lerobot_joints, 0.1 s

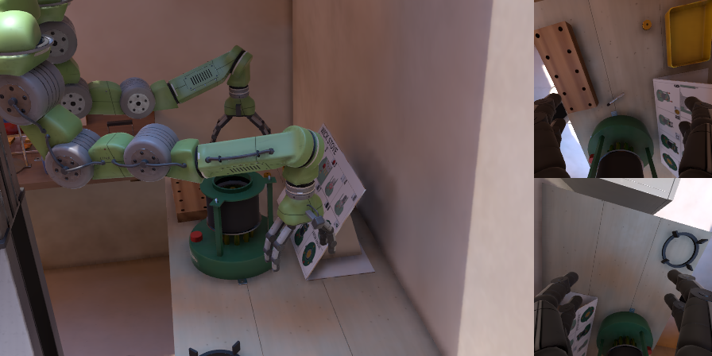R joints 19 28 58 16 135 127 -80, 609 -377 249, 0 0 -100, -96 -27 0, 119, tips 19 -67 146, 18 68 147, -18 67 147, -18 -68 147. L joints 8 6 63 40 125 141 -76, 566 269 223, 0 0 -100, 98 -22 0, 126, tips 18 86 139, 18 -86 139, -18 -87 139, -18 86 139. Torso joints 815. Base. Camera 373 -1441 1034, 14 87 -48, 99 -17 -2
{"right_j1.pos": 18.8, "right_j2.pos": 27.8, "right_j3.pos": 58.1, "right_j4.pos": 16.0, "right_j5.pos": 135.0, "right_j6.pos": 126.7, "right_j7.pos": -79.6, "right_grip.pos": 94, "right_thumb_x.pos": 18.8, "right_thumb_y.pos": -67.3, "right_thumb_z.pos": 146.4, "right_index_x.pos": 18.4, "right_index_y.pos": 67.7, "right_index_z.pos": 146.6, "right_middle_x.pos": -18.4, "right_middle_y.pos": 67.3, "right_middle_z.pos": 146.5, "right_ring_x.pos": -18.4, "right_ring_y.pos": -67.8, "right_ring_z.pos": 146.8, "left_j1.pos": 8.4, "left_j2.pos": 6.0, "left_j3.pos": 63.2, "left_j4.pos": 40.4, "left_j5.pos": 125.2, "left_j6.pos": 140.9, "left_j7.pos": -75.7, "left_grip.pos": 100, "left_thumb_x.pos": 18.3, "left_thumb_y.pos": 86.4, "left_thumb_z.pos": 139.2, "left_index_x.pos": 18.4, "left_index_y.pos": -86.3, "left_index_z.pos": 139.1, "left_middle_x.pos": -18.4, "left_middle_y.pos": -86.5, "left_middle_z.pos": 139.1, "left_ring_x.pos": -18.4, "left_ring_y.pos": 86.4, "left_ring_z.pos": 139.0, "t1.pos": 814.8, "forward.pos": 0.0, "left.pos": 0.0, "turn_left.pos": 0.0}

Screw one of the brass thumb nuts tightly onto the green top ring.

{"right_j1.pos": 18.6, "right_j2.pos": 27.5, "right_j3.pos": 58.4, "right_j4.pos": 16.1, "right_j5.pos": 134.8, "right_j6.pos": 126.9, "right_j7.pos": -79.5, "right_grip.pos": 95, "right_thumb_x.pos": 18.8, "right_thumb_y.pos": -67.3, "right_thumb_z.pos": 146.4, "right_index_x.pos": 18.4, "right_index_y.pos": 67.9, "right_index_z.pos": 146.5, "right_middle_x.pos": -18.4, "right_middle_y.pos": 66.9, "right_middle_z.pos": 146.7, "right_ring_x.pos": -18.4, "right_ring_y.pos": -67.4, "right_ring_z.pos": 147.5, "left_j1.pos": 8.6, "left_j2.pos": 6.1, "left_j3.pos": 63.0, "left_j4.pos": 40.4, "left_j5.pos": 125.4, "left_j6.pos": 140.8, "left_j7.pos": -75.8, "left_grip.pos": 100, "left_thumb_x.pos": 18.3, "left_thumb_y.pos": 86.5, "left_thumb_z.pos": 139.0, "left_index_x.pos": 18.4, "left_index_y.pos": -87.0, "left_index_z.pos": 138.9, "left_middle_x.pos": -18.4, "left_middle_y.pos": -87.1, "left_middle_z.pos": 138.9, "left_ring_x.pos": -18.4, "left_ring_y.pos": 86.3, "left_ring_z.pos": 139.1, "t1.pos": 814.8, "forward.pos": 0.0, "left.pos": 8.1, "turn_left.pos": -0.6}
